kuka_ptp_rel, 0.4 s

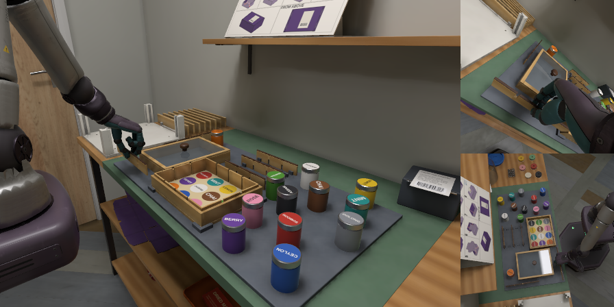R joints -59 20 -8 125 -69 28 113, 370 275 74, 0 0 -100, 100 2 0, 2, tips 14 39 124, 21 55 125, 4 55 125, -10 40 66, -21 39 60. Torso joints 604. Base. Camera 93 -549 394, 59 72 -37, 77 -64 -1

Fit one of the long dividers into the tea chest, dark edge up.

PTP_REL {A1 0.56, A2 -2.05, A3 0.63, A4 -0.15, A5 2.44, A6 0.89, A7 -2.89}
GRIP(0.4)
